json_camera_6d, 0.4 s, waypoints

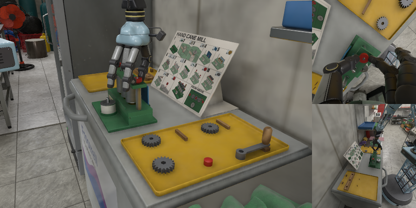R -63 -93 843, 0 92 39, -54 33 -77, 22, tips 0 -24 175, 30 95 176, 0 21 177, -30 96 176. Base. Camera 1286, 0 -92 -39
{"arm": {"position": [-0.063, -0.093, 0.843], "rotation": [0.842, 0.212, -0.496, -0.540, 0.332, -0.774], "gripper": 0.022, "thumb": [0.000, -0.024, 0.175], "index": [0.030, 0.095, 0.176], "middle": [0.000, 0.021, 0.177], "ring": [-0.030, 0.096, 0.176]}, "base": [0.000, 0.000, 0.000]}

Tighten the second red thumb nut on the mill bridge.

{"arm": {"position": [-0.060, -0.093, 0.842], "rotation": [0.350, 0.368, -0.861, -0.937, 0.135, -0.323], "gripper": 0.007, "thumb": [0.000, -0.006, 0.168], "index": [0.030, 0.095, 0.176], "middle": [0.000, -0.005, 0.166], "ring": [-0.030, 0.095, 0.176]}, "base": [0.000, 0.000, 0.000]}
